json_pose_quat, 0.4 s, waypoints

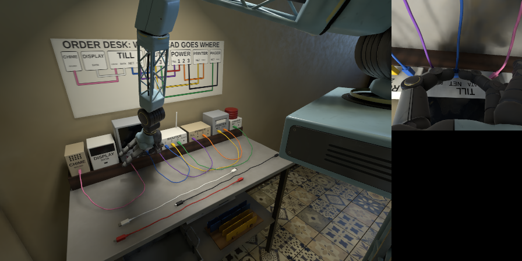R 825 176 898, 47 -7 -88, 16 99 0, 8, tips 0 -17 158, 30 122 159, 0 14 160, -30 123 158. Base. Camera 68 530 1366, 68 -62 -40, -68 -73 -2
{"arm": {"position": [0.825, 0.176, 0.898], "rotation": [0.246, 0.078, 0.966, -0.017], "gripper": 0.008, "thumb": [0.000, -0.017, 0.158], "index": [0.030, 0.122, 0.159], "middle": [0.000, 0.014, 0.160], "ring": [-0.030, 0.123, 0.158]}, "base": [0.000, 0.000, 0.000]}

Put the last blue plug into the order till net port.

{"arm": {"position": [0.834, 0.174, 0.900], "rotation": [0.244, 0.073, 0.967, -0.019], "gripper": 0.000, "thumb": [0.000, 0.000, 0.147], "index": [0.030, 0.122, 0.158], "middle": [0.000, -0.015, 0.141], "ring": [-0.030, 0.125, 0.157]}, "base": [0.000, 0.000, -0.001]}
